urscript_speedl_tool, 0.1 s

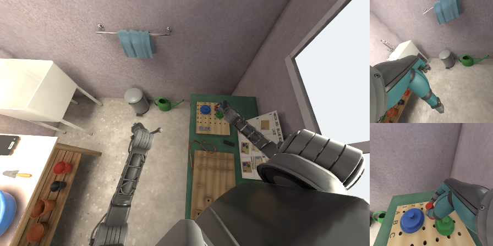R 245 838 460, -44 84 30, 51 -4 86, 7, tips 15 31 124, 15 61 125, 7 45 62, -10 44 55. L -230 691 205, 0 100 0, 67 0 -74, 96, tips 15 12 123, 21 -106 124, 4 -106 125, -13 -107 122. Base. Camera 972, 0 93 36, 100 0 0

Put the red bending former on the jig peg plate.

speedl(in_tool([0.023, 0.110, 0.020, -0.04, 0.70, 0.11]), a=5) # right
rq_move(255) # right
set_thumb([0.000, 0.000, 0.000]) # right
set_index([0.000, 0.000, 0.000]) # right
set_middle([0.000, 0.000, 0.000]) # right
set_ring([0.000, 0.000, 0.000]) # right
speedl(in_tool([0.000, 0.000, 0.000, 0.00, 0.00, 0.00]), a=5) # left
rq_move(0) # left
set_thumb([0.000, 0.000, 0.000]) # left
set_index([0.000, 0.000, 0.000]) # left
set_middle([0.000, 0.000, 0.000]) # left
set_ring([0.000, 0.000, 0.000]) # left
set_base([0.000, 0.000, 0.00])
